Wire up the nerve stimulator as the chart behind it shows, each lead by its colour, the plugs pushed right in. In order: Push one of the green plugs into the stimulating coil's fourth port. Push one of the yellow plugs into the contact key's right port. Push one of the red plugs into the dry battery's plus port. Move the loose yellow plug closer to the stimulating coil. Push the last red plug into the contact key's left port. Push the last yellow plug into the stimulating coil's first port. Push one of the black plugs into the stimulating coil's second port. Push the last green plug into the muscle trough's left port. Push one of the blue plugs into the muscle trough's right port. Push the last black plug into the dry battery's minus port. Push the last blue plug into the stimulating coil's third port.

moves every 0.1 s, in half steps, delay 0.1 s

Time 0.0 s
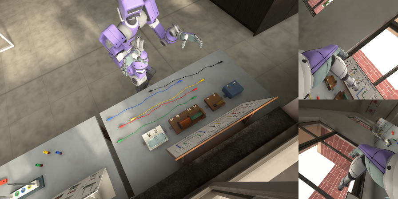C562 R460662384548483414413485454096t515488623i521606624m504606625r487607622e447749427 L544706455498497400401513501096t515512623i521394624m504394625r487393622e504772545

hold
E510501
E536503
E568506
E595509
E603510
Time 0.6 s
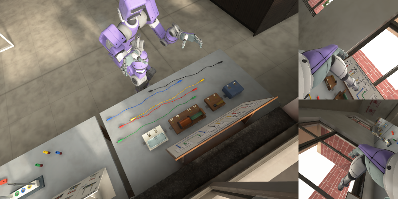C562 R460662384548483414413485454096t515488623i521606624m504606625r487607622e447749427 L544706455498497400401513501096t515512623i521394624m504394625r487393622e504772545

E590509
E559506
hold
hold
hold
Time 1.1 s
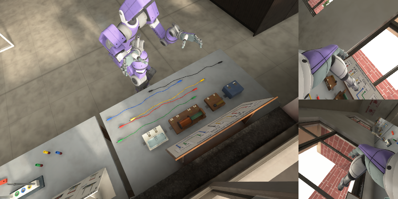C562 R460662384548483414413485454096t515488623i521606624m504606625r487607622e447749427 L544706455498497400401513501096t515512623i521394624m504394625r487393622e504772545

hold
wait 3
Li499500500m500508500r500503501
Li497500500m500530494r500525500
Li495500500m501552474r501555484
Li495500500m502549454r502557458
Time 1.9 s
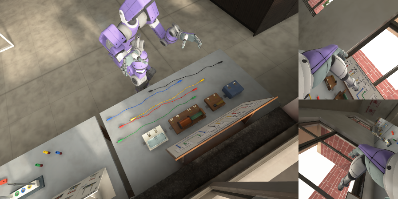C562 R460662384548483414413485454096t515488623i521606624m504606625r487607622e447749427 L544706455498497400401513501096t515512623i520394624m504407624r487402623e504772545

Lm502528459r502535447
Lm501508477r501509466
Lr501501486
Lr501501496
hold
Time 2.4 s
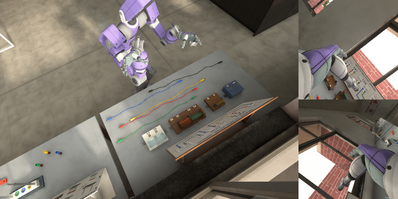C562 R460662384548483414413485454096t515488623i521606624m504606625r487607622e447749427 L544706455498497400401513501072t515512623i515395624m506456575r490459568e504772545

hold
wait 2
Rm500498500
Ri498500500m500481499r500489501
Ri496500500m500456485r500458494
Ri495500500m502446462r502437467
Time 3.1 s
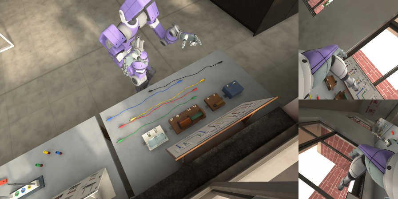C562 R460662384548483414413485454096t515488623i520606624m504592625r487598623e447749427 L544706455498497400401513501072t515512623i515395624m506456575r490460567e504772545

Rm502461457r503451448
Ri498500500m502484471r502480459
Rr501497481
Rm500499494r500499493
Rm500500495r500500495
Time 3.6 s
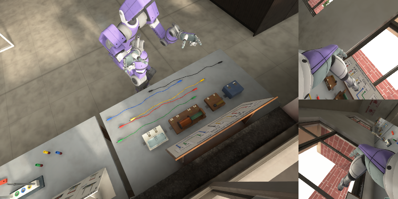C562 R460662384548483414413485454072t515488623i515605624m506543579r490539571e447749427 L544706455498497400401513501072t515512623i515395624m506456575r490460567e504772545

hold
Rr500501498
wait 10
R507504499500496503500t500501500i500499500 L505500506505500496500t500499500i500504501
R514510499501490507500t500506502i500494502 L511500514512500493500t500494502i500512502
R526522497503480513500t500511501i500489501 L518500526521498488500t500489501i500517497
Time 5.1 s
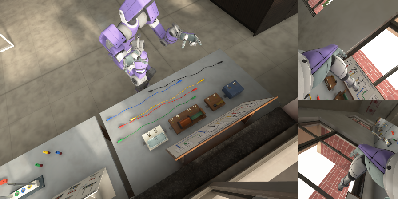C562 R460662384549483415413485453071t515488623i515605624m506544574r490540566e447749427 L544706456498498400401514502071t515512623i515396624m506456575r490460567e505772546

R532532495505474516500t500514500i500485498 L523502535526498484500t500486500i500513494
R536540494506470521500t500511497i500489495 L527504540532498479500t500489497i500511487
R536546494505466522500t500509493i500490488 L529504543535498480500t500491493i501511486
R533548494505466522500t500511486i501488485e452530500 L529506543535498480500t500489486i501511490
R532550492506466523500t501510485i501489488e449526497 L529506543535498480500t501490486i502510496
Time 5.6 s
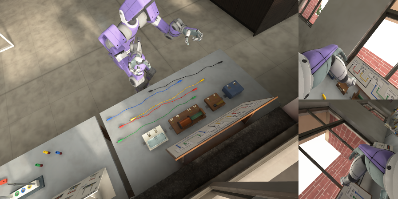C562 R469671384569495428429475434043t515506621i515585619m506544574r490540566e441755428 L551708464501522402404527505040t515494621i515421612m506456575r490460567e517764559

R531550494506466523500t501511490i501490495e449524497 L531508542537498479500t501489489i501506499
R531552494506466523500t501511495e450522499 L531508542537498479500t501489495i501505500
R531554494505466522500t501510499i501495500e448520498 L529510543537498479500t500490499i500504500
R529552495505466522500t500502500i500496500e448516496 L528508542534498478500t500498500
R529554495506466523500t500499500i500497500e449512494 L528510542534498478500t500501500
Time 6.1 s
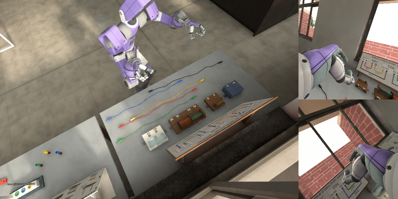C562 R478685383586513451457467416018t517524607i517570608m506544574r490540566e429761428 L558711476510550414410542514017t517476607i517432608m506456575r490460567e526751575

R529552495505468522500t500499500e451506493 L528510542535498480500t500499500
R529554495505466522500t500503500e451504493 L528512542537498479500t500500499
R529554495506466523500t500502499i501497499 L530512540537498479500t501496498i501505498m500500498r500499498
R528552493506466523500t500507497i501492496m500500497r500501498 L530512540535498480500t501498500i500500499m500500499r500500499
R528552493505466522500t500501499i500499499m501500500r500500501 L530512540535496480500t500497500i500503499
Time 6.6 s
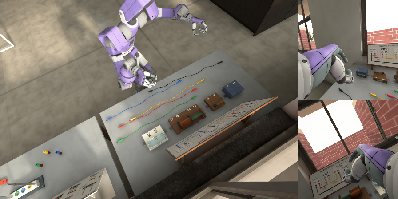C562 R486699383592533479491465407015t517525607i517567608m506543574r490540566e416763426 L566714487523571433419552527014t517475606i517434608m506456574r490460566e529738587

R529554495505466522500t500500501i499503501m500500501r500500501 L530514540535496477500t500500501i500498501m500500501r500500501
R527554496505468522500 L528514539534498478500
R529554498506466523500 L528516539535498480500
R529552498506466523500 L530516538535498480500e496458527
R527554496505466522500 L530516538535498480500e496460521
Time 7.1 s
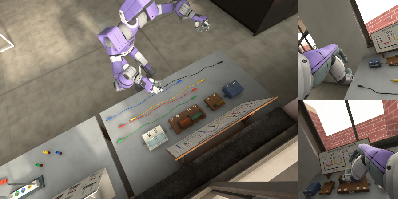C562 R493714383586551507525471408013t517527607i517567607m506543574r490540566e408760422 L574718498539582458428556542013t517473607i518433608m506456574r490460566e528727596

R527556496505466522500 L530518538537498479500e495466522
R529556498505468522500 L530522535535498480500e495474517
R529552498505468522500 L532520533534498478500
R528554500506466523500 L531522529534498478500
R530554502506466523500 L529524523532498479500
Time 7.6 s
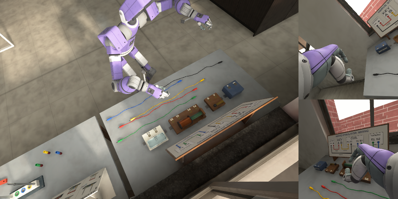C562 R499728383568565533556483419013t517527607i517567607m506543574r490540566e408754417 L583723509555582484438553558013t517473607i518433608m506456574r490460566e527719601

R528552503505470522500 L522520515524498486500
R525548506503472520500 L516516510517498492500
R519536508504478515500
R513524507502484509500 L503502500
R505512503501492504500
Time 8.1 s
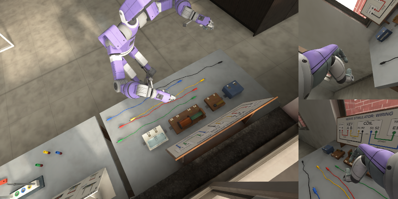C562 R505741385544574551577498436013t517527607i517567607m506543574r490540566e415748413 L588727513564577501442547567013t517473607i518433608m506456574r490460566e527720601

hold
hold
hold
B501502499
B502505497
B504509494
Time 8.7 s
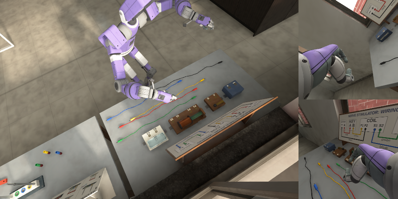C562 R506742385541574553579500439013t517527607i517567607m506543574r490540566e416747413 L588727513564577500443547567013t517473607i518433608m506456574r490460566e527720601

B506513491
B508517488
B509520486
B511523484
B512526482
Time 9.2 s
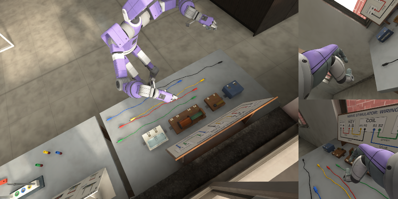C562 R508742386543574552577500436013t517527607i517567607m506543574r490540566e419747416 L595727511564577498445547569013t517473607i518433608m506456574r490460566e537720600

B514530479
B515532477
B516534476
B516536476
B518538474
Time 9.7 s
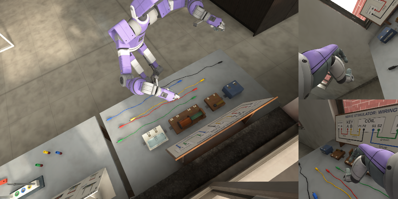C562 R512742387546574548572500431013t517527607i517567607m506543574r490540566e426747424 L608727505563577494450547573013t517473607i518433608m506456574r490460566e557720599

B519539473
B519540472
B519541471
B519541471
B519541472
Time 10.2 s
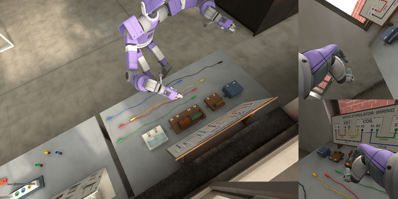C562 R518742389551574544565500424013t517527607i517567607m506543574r490540566e436747434 L625727497563577488457547577013t517473607i518433608m506456574r490460566e584720595

B519541472
B519539473
B518537474
B517536475
R500500500 B516535476
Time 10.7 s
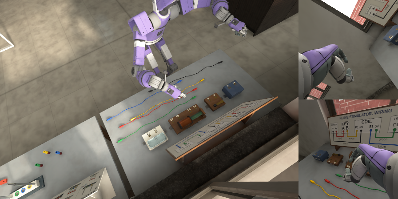C562 R525742389555574538557500418013t517527607i517567607m506543574r490540566e448747442 L642727486561577481465547581013t517473607i518433608m506456574r490460566e610720588

B515533477
B514530479
B513527481
B511524483
B510521485
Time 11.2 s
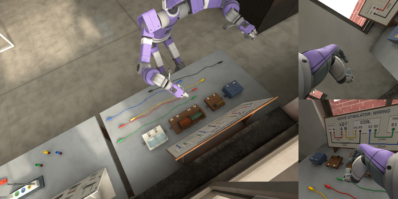C562 R530742389558574534551500414013t517527607i517567607m506543574r490540566e457747448 L654727477559577477471547583013t517473607i518433608m506456574r490460566e630720581

B508518488
B506514491
B504510493
B503506495
hold
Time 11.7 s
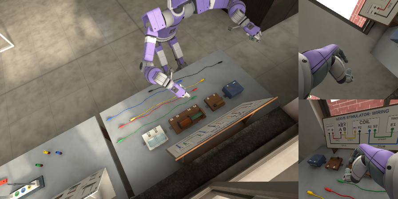C562 R533742389559574532547500412013t517527607i517567607m506543574r490540566e462747451 L660727472558577474475547584013t517473607i518433608m506456574r490460566e641720577

hold
hold
hold
hold
R500504500
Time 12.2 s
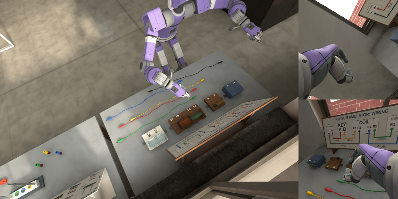C562 R532742389559574531547500412013t517527607i517567607m506543574r490540566e462747451 L661727471558577474475547585013t517473607i518433608m506456574r490460566e641720576

R503518499
R504536500
R509568500
R511594501500498500500
R514606503
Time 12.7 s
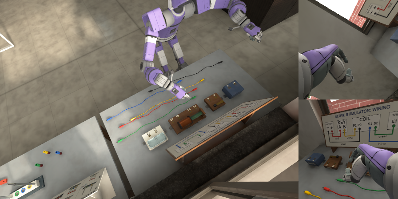C562 R533750389559574531547500412013t517527607i517567607m506543574r490540566e463750453 L661727471558577474475547585013t517473607i518433608m506456574r490460566e641720576

R515604505
R512582506
R511558505499500502500
R506526501
hold
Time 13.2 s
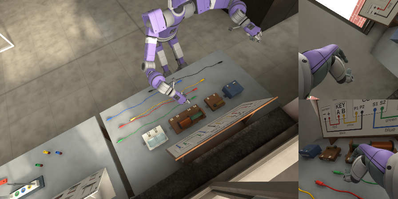C562 R537772390559574532548500412013t517527607i517567607m506543574r490540566e465758460 L661727471558577474475547585013t517473607i518433608m506456574r490460566e641720576

R500500500
hold
R501502503
R513512509497500505500
R529526517492500512500
R549540527488500519500
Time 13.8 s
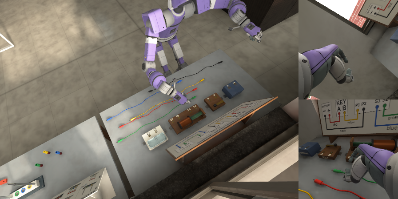C562 R538774391558575531548500412013t517527607i517567607m506543574r490540566e465759460 L661727471558577474475547585013t517473607i518433608m506456574r490460566e641720576

R558550532488500523500
R549548527491500518500
R529540517493500510500
R515536510
R509530505
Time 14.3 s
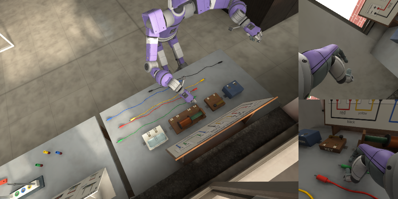C562 R549786397546586524548500412013t517527607i517567607m506543574r490540566e470763463 L661727471558577474475547585013t517473607i518433608m506456574r490460566e641720576

R505524503
R505518503
hold
R503514504502500501500
hold
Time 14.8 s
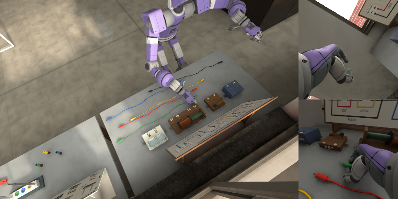C562 R550789397546586524548499412013t518528605i517567607m506543574r490540566e471764465 L660727471558577474475547585013t517473607i518433608m506456574r490460566e641720576

hold
Rt499499502i500501501
Rm500500501
R504506502t498498502
R504500502t499502501i500498501
Rt499504501i500495501
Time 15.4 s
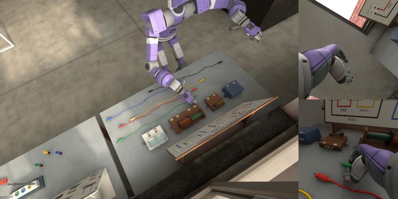C562 R550789397546586524547499412012t518528606i518567607m506543574r490540566e471764465 L661727471558577474475547585013t517473607i518433608m506456574r490460566e641720576

R501504503t500504500
Rt500503500i500494500
R500506500t500502500i501494500
Rt500502500i501494500
Rt500502500i501495500
